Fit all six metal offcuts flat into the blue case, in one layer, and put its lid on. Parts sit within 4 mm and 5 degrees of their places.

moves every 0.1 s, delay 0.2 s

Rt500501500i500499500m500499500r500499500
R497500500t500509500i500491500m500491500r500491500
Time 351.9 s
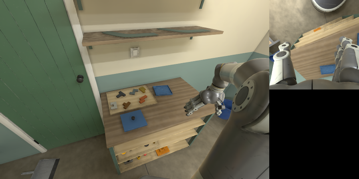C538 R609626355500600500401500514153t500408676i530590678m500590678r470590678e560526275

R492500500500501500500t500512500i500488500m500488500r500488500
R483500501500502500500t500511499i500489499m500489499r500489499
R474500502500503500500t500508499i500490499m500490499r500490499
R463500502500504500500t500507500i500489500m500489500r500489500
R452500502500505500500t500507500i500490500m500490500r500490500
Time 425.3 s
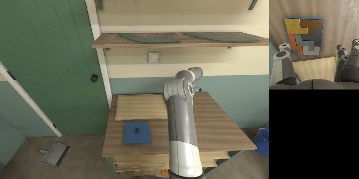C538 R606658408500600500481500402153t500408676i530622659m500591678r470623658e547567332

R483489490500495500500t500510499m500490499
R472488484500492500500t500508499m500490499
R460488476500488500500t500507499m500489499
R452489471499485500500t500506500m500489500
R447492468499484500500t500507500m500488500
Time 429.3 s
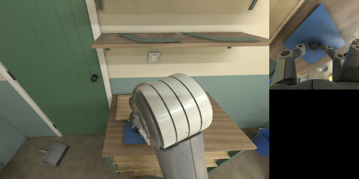C538 R507669349500600500576500435029t500472676i530622659m500524678r470624657e517531279

Rt500512495i500499501m500478490r500494505
Rt500521490i500495504m500464481r500493506
Rt500525488i500492506m500461479r500492506
Rt500527488i500491507m500460479r500492506
Ri500492506r500492506
Ri500492505r500492505
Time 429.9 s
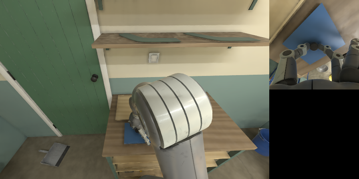C538 R507669349500600500576500435022t500476675i530617663m500521678r470618662e517531279

Ri500494504r500492505
Ri500495503r500492505
R500498500i500494503r500492505
R500494500i500495502r500492505
R501488500i500496502r500492504
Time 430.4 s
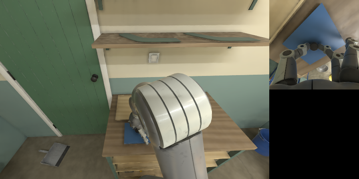C538 R507669349501600500576500435022t500476675i530607671m500521678r470606670e517531279

R502479500i500495502
R504472503i500494503
R515474511500501500500r500497501
R529480520499502500500
R541485528499503500500
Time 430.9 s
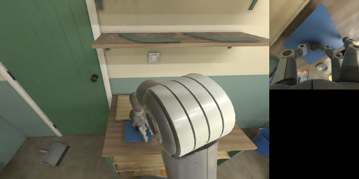C538 R508661349500600501576500435022t500476675i530598675m500521678r470596676e521528274

R548487533500503500500
R552490535500504500500
R553493536500504500500
R553495537501503500500
R553496537501503499500
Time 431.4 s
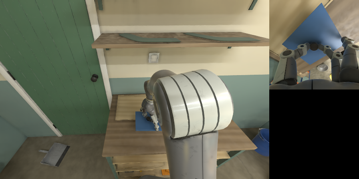C538 R530653365500600500572500431022t500476675i530596676m500521678r470594676e524530282

R554497536501504499500
R553499536501504500500
R553500536501504500500
R553501536501503499500
R553502536501503499500
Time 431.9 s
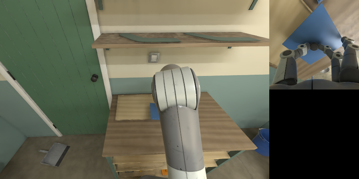C538 R559651385500600500568500426022t500476675i530596676m500521678r470594676e528539302

R553503536501504500500
R552506536501504500500
R549508534501503500500
R541510528501503499500
R531511521
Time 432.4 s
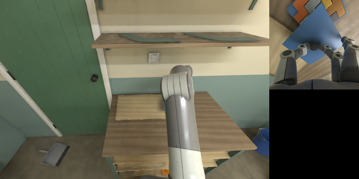C538 R588654405500600499563499422022t500476675i530596676m500521678r470594676e541555323

R518510513502501500500
R509508507502501500500
R503504502
R499500501
hold
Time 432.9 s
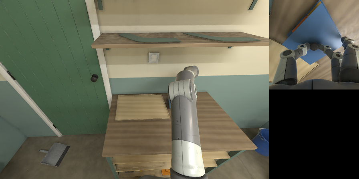C538 R604660415500600500560500420022t500476675i530596676m500521678r470594676e553569333

hold
R503500502
R506501505499500499500
R509503507
R509504507499501500500
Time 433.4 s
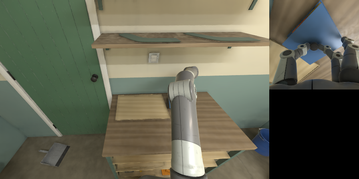C538 R604660415500600500560500420022t500476675i530596676m500521678r470594676e553569333

R507503504
R503502502
R500500501
hold
hold
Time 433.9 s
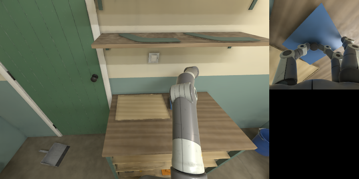C538 R607663418501600499559498419022t500476675i530596676m500521678r470594676e556575336

hold
R500499499
R500500499
R500502500
R500503500
R500504500
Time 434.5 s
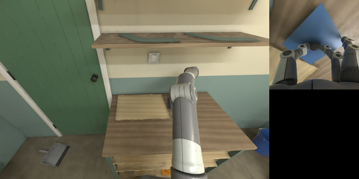C538 R608663418501600499559499419022t500476675i530596676m500521678r470594676e556575336

R500504499
R500504500
R500503500
R500503500
hold
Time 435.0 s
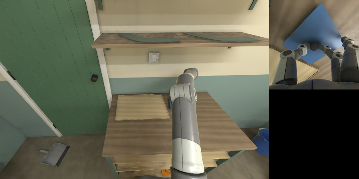C538 R608666418501600499559498419022t500476675i530596676m500521678r470594676e557576337

hold
R500502500t500513495m500478491
R500501500t500499500m500499500
Rt500498500m500501500
R500500500t500497500m500502500
Rt500497500m500503500
R500498500t500493500i500508496m500508500r500509496
R500493500t500493501i500517490m500509500r500517491
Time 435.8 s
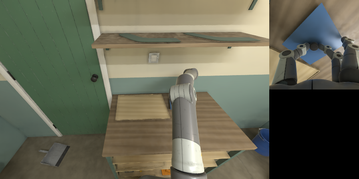C538 R608666418501600499559499419027t500473675i530596676m500523678r470594676e557576337

R500485499t500495501i500522486m500506500r500517491
R499473497i500518488r500516490
R497464493t500499500i500513491r500515489
R492462478i500508494r500512491
R486467462i500505496r500508493
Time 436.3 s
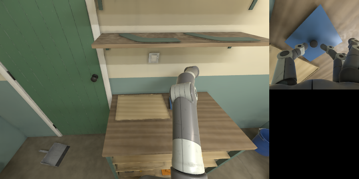C539 R607660418501600499559499419042t500467676i530616664m500532678r470612667e556573335

R483477456500500501500
R485487459500500501500r500503497
R490496470
R493499481
R496500491
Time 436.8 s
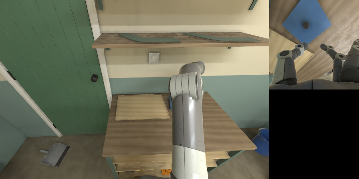C538 R601645400500600501559500419042t500466676i530624657m500532678r470622660e547552320

hold
hold
hold
hold
hold
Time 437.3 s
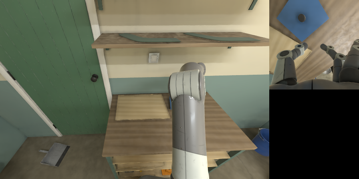C538 R599644395500600500559500419042t500466676i530624657m500532678r470622659e545548317

hold
hold
hold
hold
hold
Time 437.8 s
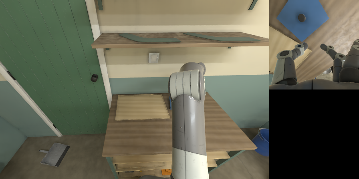C538 R599644395500600500559500419042t500466676i530624657m500532678r470622659e545548317

hold
hold
hold
hold
hold
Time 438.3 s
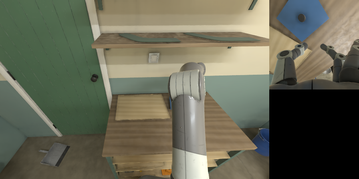C538 R599644395500600500559500419042t500466676i530624657m500532678r470622659e545548317

done
